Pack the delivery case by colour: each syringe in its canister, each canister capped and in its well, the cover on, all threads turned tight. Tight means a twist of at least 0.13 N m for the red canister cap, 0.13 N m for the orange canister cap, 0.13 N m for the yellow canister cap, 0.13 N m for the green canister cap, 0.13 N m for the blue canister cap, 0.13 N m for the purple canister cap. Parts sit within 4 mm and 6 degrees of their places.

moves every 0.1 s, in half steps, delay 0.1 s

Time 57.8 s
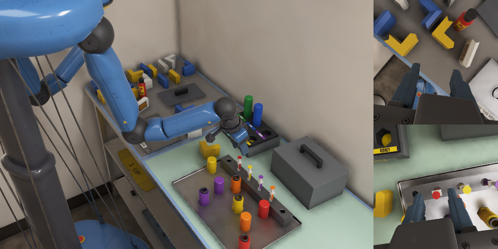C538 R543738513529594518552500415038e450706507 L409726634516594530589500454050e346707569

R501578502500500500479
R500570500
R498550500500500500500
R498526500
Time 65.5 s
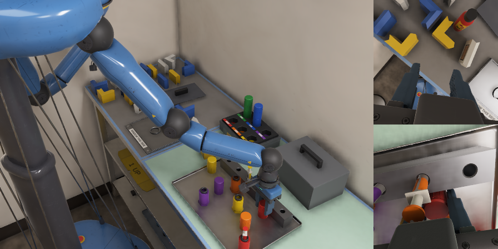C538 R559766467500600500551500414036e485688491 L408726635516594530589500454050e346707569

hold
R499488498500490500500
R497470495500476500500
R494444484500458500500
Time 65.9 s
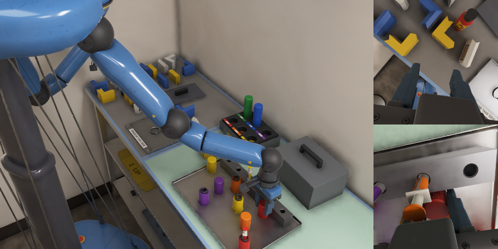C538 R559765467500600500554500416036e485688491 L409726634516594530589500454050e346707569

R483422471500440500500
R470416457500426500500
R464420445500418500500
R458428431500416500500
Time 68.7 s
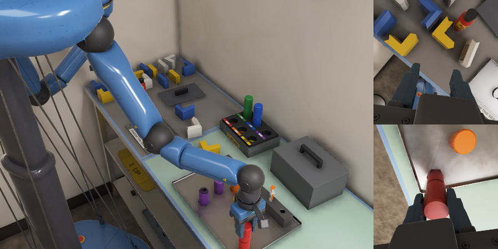C538 R538749432500600499590500543036e472693479 L409726634516594530589500454050e346707569

R500502500500606500500
R500502500500608500500
R502502500500608500500
R502502500500608502500
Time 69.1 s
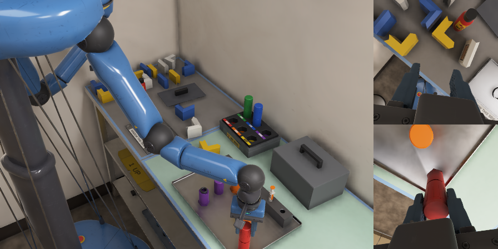C538 R538749432500600500597500477036e473692478 L409726634516594530589500454050e346707569

R502502500500608502500
R500502500500608500500
R500504500500608500500
R502502500500608500500
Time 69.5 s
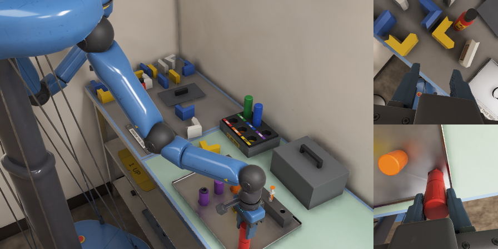C538 R538750432499600500539500408036e473692478 L409726634516594530589500454050e346707569

R502502500500610500500
R502502499500608500500
R500502498500608500500
R500504498500604500500
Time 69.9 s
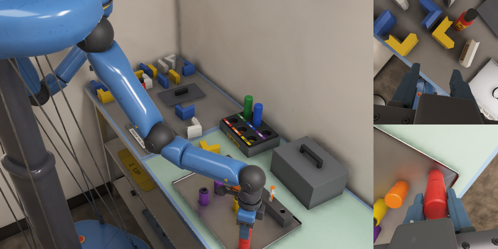C538 R538750432499600500459500409036e473692478 L408726634516594530589500454050e346707569

R500504500500594500500
R500502500500570500500
R500500498500544500500
R500486498502522500500
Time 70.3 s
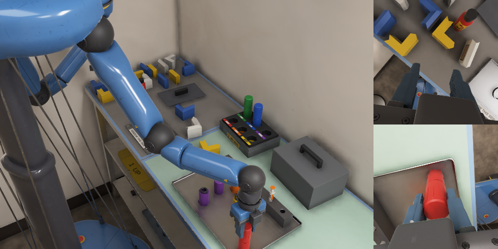C538 R538750432499600500411500455036e473692478 L408726635516594530589500454050e346707569

R502466500500504500500
R502440500497488495500
R499424510496470493500
R493418542493442494500
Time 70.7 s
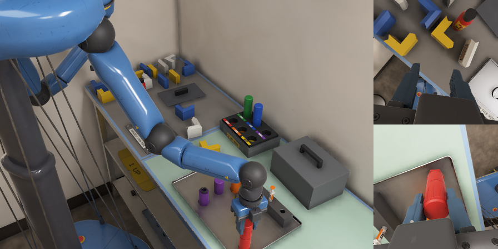C538 R539746432499600501407500462036e473692478 L409726634515594531589500454050e347707569

R489426576491418494500 L498500501
R489450600490410491500
R489472609488410491500
R489486598489422493500
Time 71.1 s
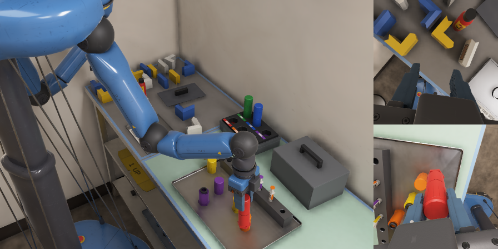C538 R537729447507600496443501418036e467698487 L409726634516594531589500454050e347707569

R490492586491432496500
R490494596490428498500
R490494613488416497500
R490494621488408499500
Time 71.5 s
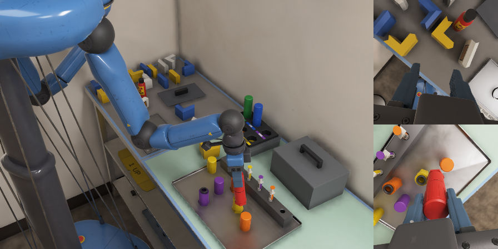C538 R535728468514599494497494400036e459703497 L409726634516594530589500454050e347707569

R491494626488408499500
R495492627490408499500
R499492626490406499500
R503494625490406499500
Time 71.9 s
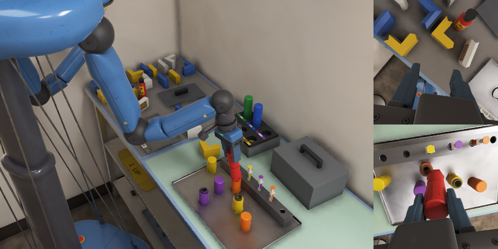C538 R533727496518598497562486423036e452706506 L409726634516594530589500454050e347707569

R505494625490406499500
R507492626488406499500
R511492627488406497500
R515492626490408498500
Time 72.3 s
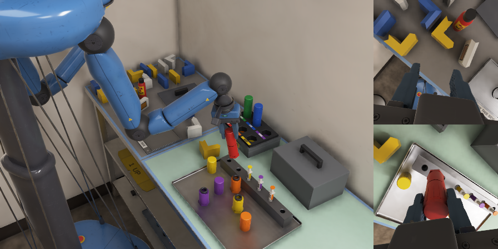C538 R534727523518598501597482485036e453706512 L409726634516594531589500454050e347707569

R518492624490408499500
R522492623487408501500
R524492624487406501500
R526492624488406505500
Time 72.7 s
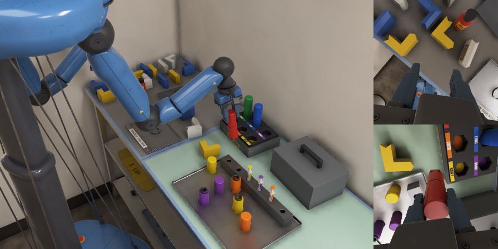C538 R538727551515599505583484554036e461702521 L409726634516594530589500454050e347707569

R525496622487408509500
R523506613487408509500
R520518600490412508500
R513526563494436507500
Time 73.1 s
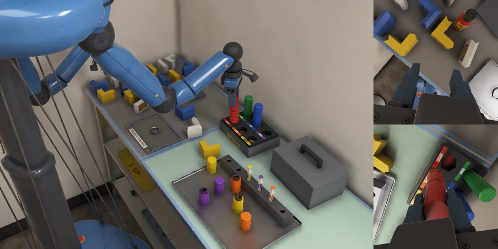C538 R543728577506600503527496596036e474692536 L409726634516594530589500454050e347707569

R506524526497464505500
R501512504497486503500
R500498498500496500500
R500494498
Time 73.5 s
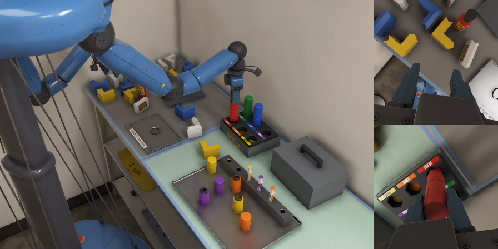C538 R545734587501600500495500600036e479687542 L409726635516594530589500454050e347707569

hold
hold
hold
R498494500
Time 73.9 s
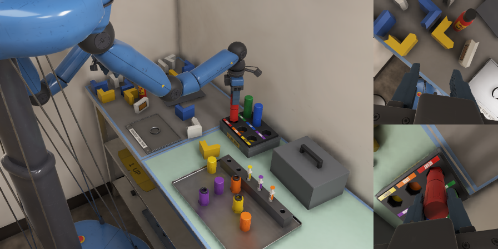C538 R545734586501600500494500600036e479687542 L409726634516594530589500454050e347707569

hold
hold
R496498499
R496502501498498501500
R496508501
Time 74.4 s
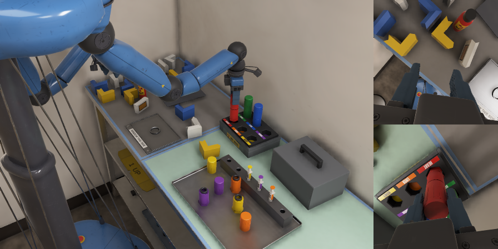C538 R545734586501600500495500600036e479687541 L409726634516594530589500454050e347707569

R498512500500500500500
R499518498
R499522498
R498520500
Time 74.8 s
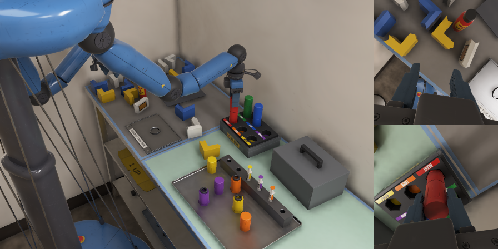C538 R545738587500600499494501600036e478687542 L409726635516594530589500454050e347707569

R498514500500504500500
R498504500500516500500
R498496500500536500500
R498496500500564500500
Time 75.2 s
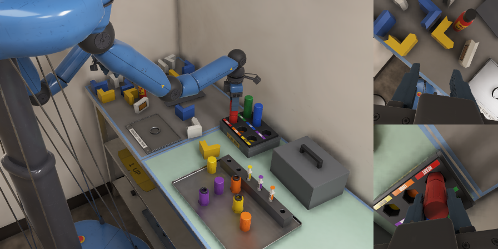C538 R545742587500600499499501600036e478687542 L409726634516594530589500454050e347707569

R498496501500588500500
R498496501500602500500
R498496501500608500500
R500496502500610500500
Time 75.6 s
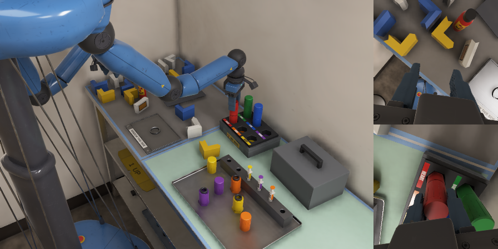C538 R545742587500600499558501582036e478687542 L409726634516594530589500454050e347707569

R500496502500610500500
R500498502502610500500
R500498502502610500500
R500498502502610500500
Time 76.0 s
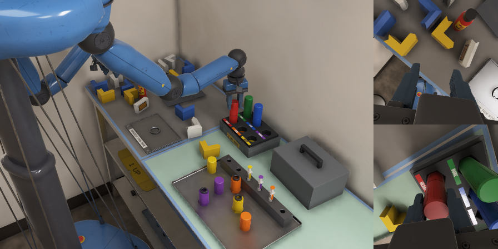C538 R545742587500600499599500512036e479687542 L409726634516594530589500454050e347707569

R500498502502610500500
R500498502502610500500
R500496502502610499500
R501496502502612499500
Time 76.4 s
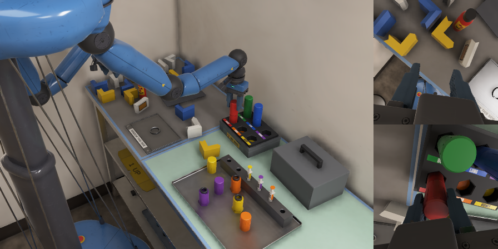C538 R545742587499600499575500434036e479686542 L409726634516594530589500454050e347707569

R502496500502610500500
R500496500502610500500
R500496500502610499500
R500496500502610499500
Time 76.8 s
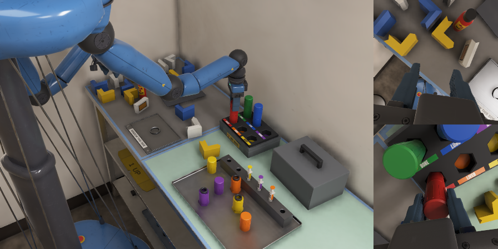C538 R545743587499600500500500400036e479686542 L409726634516594530589500454050e347707569

R500496500502610499500
R500496500500610498500
R500496500500610498500
R500496498500606498500
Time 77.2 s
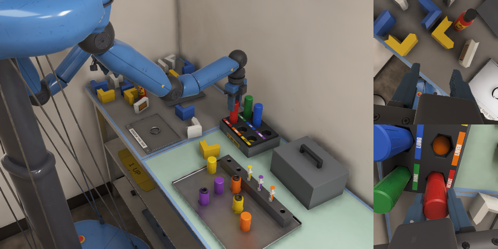C538 R545743587500600500426500433036e479687541 L409726634516594530589500454050e347707569

R500496500502596499500
R500496500500572498500
R498496500500546498500
R499496498500524498500
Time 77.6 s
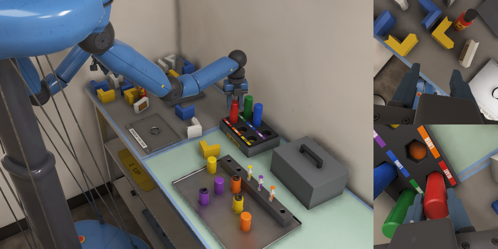C538 R545743586500600500400500495035e479687541 L409726634516594530589500454050e347707569

hold
R499498498500508500500
hold
hold
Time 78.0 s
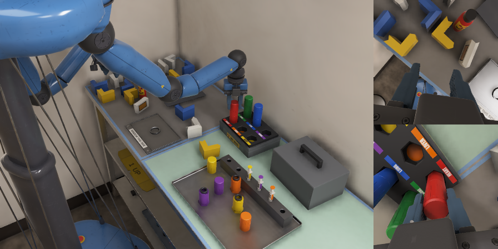C538 R545743587500600500400500502035e478687541 L409726635516594530589500454050e347707569

R499498498500492500500 L509498488
R499500498500478500515 L521496472
R499500498500478500500 L539494452
L550492441
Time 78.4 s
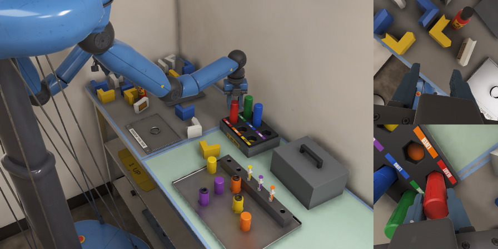C538 R545743587500600501400500494035e478687541 L411726632516594530589500453050e347707569

L546494448
R500498500 L531496467
R500484500 L514498485
R500462502
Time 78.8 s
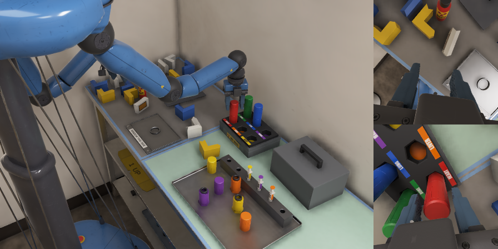C538 R545743586500600501400500490050e478687541 L421724621515594531589501454050e350707568

R498442500500498500500 L498500500
R501432490498494500488
R512442453496478499500
R524460415492460498500
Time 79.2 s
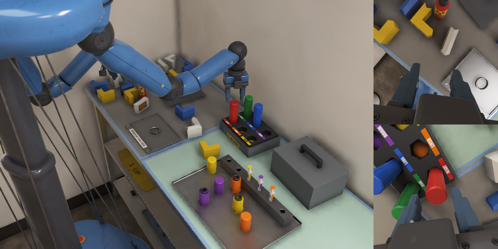C538 R545731585501600500401501488050e479687541 L421724621516594530589500454050e351707568

R530486390490450498500
R533506378490446498500
R534514376491446496500
R534514376491444496500
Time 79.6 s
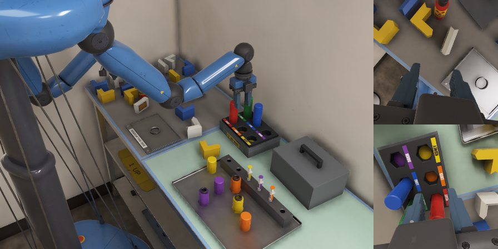C538 R551727563504600495411501454038e480690532 L421724621516594530589500454050e350707568

R534514376491444494500
R536512377492444492500
R533514378492444492500
R535514379494444492500
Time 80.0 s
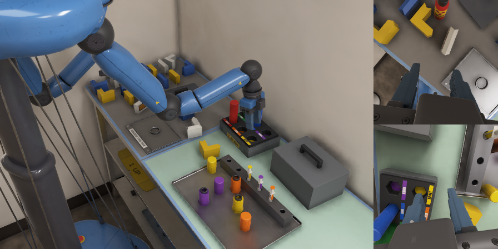C538 R559730536511599492438501422038e478694521 L421724621516594530589500454050e350707568

R536514377494444490500
R533514378495444488500
R533514378497444489500
R535514379499444489500
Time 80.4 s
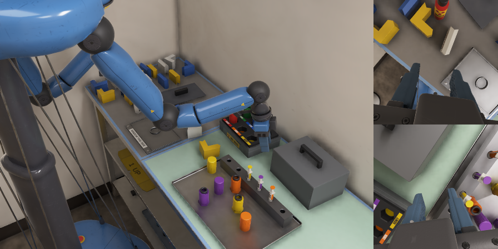C538 R567734508521598496476501403038e477696509 L421724621516594530589500454050e350707568

R535512379499444489500
R533512380501444490500
R531512386501446490500
R529510394501450490500
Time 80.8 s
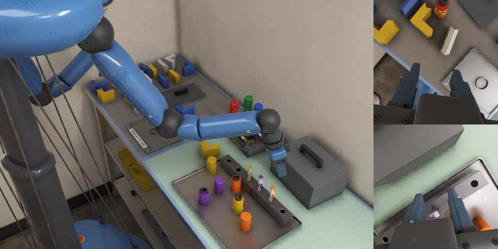C538 R573736485528596505514501401038e481692496 L421724621516594530589500454050e350707568

R522508421501462494500
R512504452501476496500
R505500481
hold
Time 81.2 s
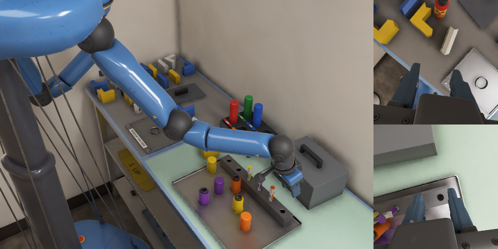C538 R579739464530594517547501412038e488684484 L421724620516594530589500454050e350707568

hold
R500500502
B499501500
B496507505
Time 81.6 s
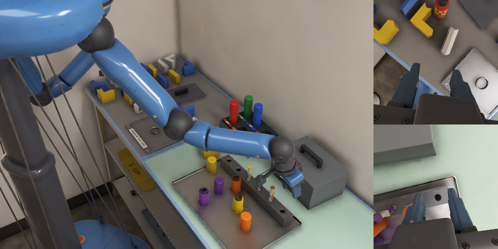C538 R579739463530594517547501412038e488684484 L421724621516594530589500454050e350707568

B491518512
B486527518
B485530519
B488524515
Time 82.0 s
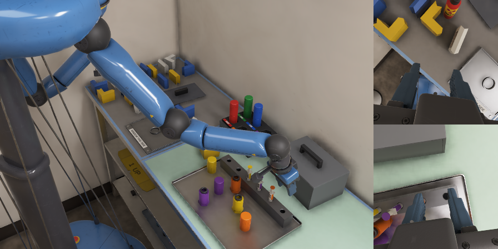C538 R575740470529594518550501413038e481683488 L412725622514594531590501456050e341707567

L494498500 B494512508
hold
hold
hold
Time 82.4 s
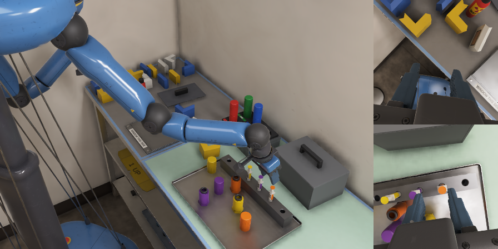C538 R564736476530594518552500415038e474684491 L396724624515594531591499459050e332707566

hold
hold
hold
hold
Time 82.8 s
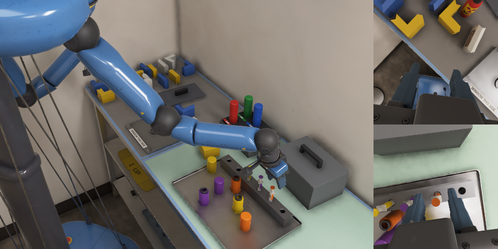C538 R569740476528594518552501415038e476684491 L401724623513594531591501459050e333707566

hold
hold
R513522497
R512536495
